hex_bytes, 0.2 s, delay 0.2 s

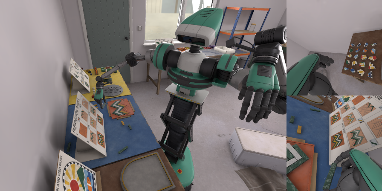R -326 768 1016, 16 99 -2, -10 0 -99, 48, tips 15 4 124, 15 89 125, 6 45 63, -10 43 56, -22 42 51. L 331 274 374, 0 100 0, 42 0 91, 96, tips 15 12 123, 21 -106 124, 4 -106 125, -13 -107 122, -28 -104 102. Base. Camera 837, 2 55 84, 100 -3 0

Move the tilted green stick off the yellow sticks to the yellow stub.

8FD9FC86D8428D170CA97800800800800800800800800800800800800800800800800800800800800800000800800800800800800800800800800800800800800800800800800
